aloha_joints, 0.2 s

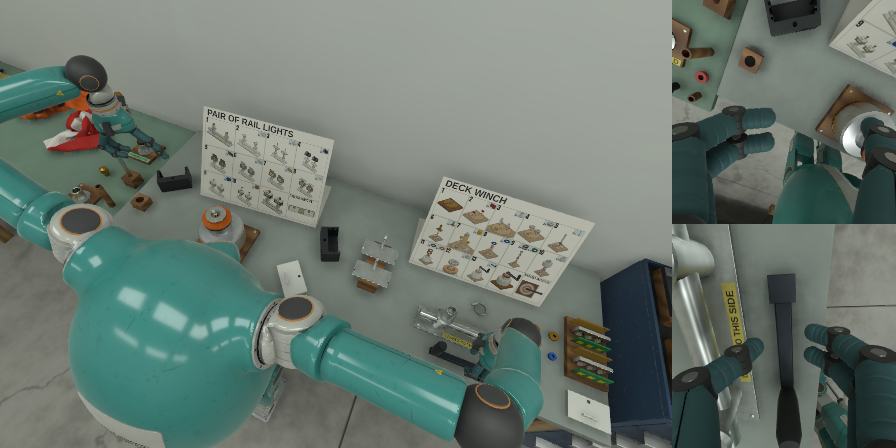R joints 76 124 -104 96 -66 55 -23, 224 -660 52, 0 -1 -100, -100 -3 0, 36, tips 0 -27 146, 12 26 147, -12 26 147. L joints 89 112 -55 124 -63 97 -26, 312 377 263, 0 0 -100, 42 -91 1, 77, tips 0 79 144, 12 -15 131, -12 -15 130. Torso joints 467. Base. Camera -119 -320 954, 54 14 -83, 37 -93 9
[1.556, 1.952, -0.964, 2.171, -1.092, 1.691, -0.456, 0.61, 0.000, 0.079, 0.144, 0.012, -0.015, 0.131, -0.012, -0.015, 0.130, 1.330, 2.160, -1.820, 1.671, -1.148, 0.965, -0.404, 0.29, 0.000, -0.027, 0.146, 0.012, 0.026, 0.147, -0.012, 0.026, 0.147, 0.467, 0.000, 0.000, 0.000]

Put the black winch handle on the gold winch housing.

[1.557, 1.952, -0.964, 2.171, -1.092, 1.691, -0.456, 0.61, 0.000, 0.079, 0.144, 0.012, -0.015, 0.131, -0.012, -0.015, 0.130, 1.325, 2.155, -1.824, 1.678, -1.151, 0.952, -0.397, 0.17, 0.000, -0.020, 0.144, 0.012, 0.021, 0.146, -0.012, 0.021, 0.146, 0.467, 0.000, 0.000, 0.000]
